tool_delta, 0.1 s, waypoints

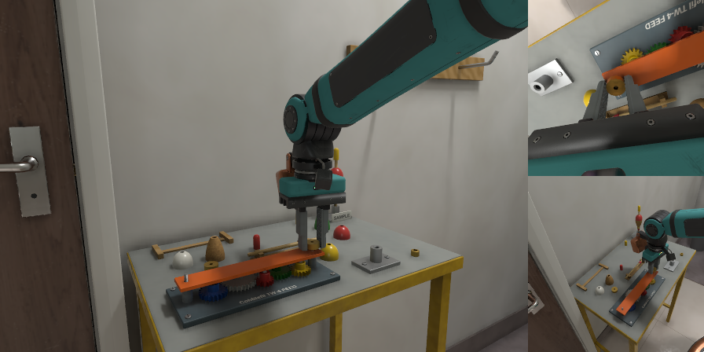R 84 231 597, 0 100 0, -95 0 -30, 26. Camera 289, 0 17 98, 100 2 0

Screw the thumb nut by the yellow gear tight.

R500501499500499619474
